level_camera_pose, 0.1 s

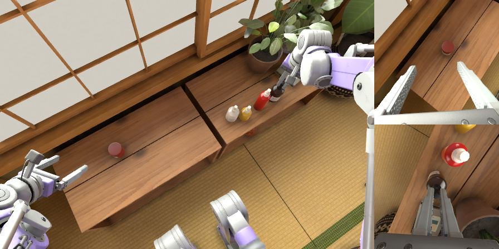R 354 812 442, 0 100 0, -81 0 58, 10. L -334 704 126, 16 85 51, 95 0 -31, 80. Camera 1226, 0 94 33, 100 0 0
R588703361500600500419500558010 L416676282516585551595500469080

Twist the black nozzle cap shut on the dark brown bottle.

R588707361500600500449500586000 L417676282516585550595500469080
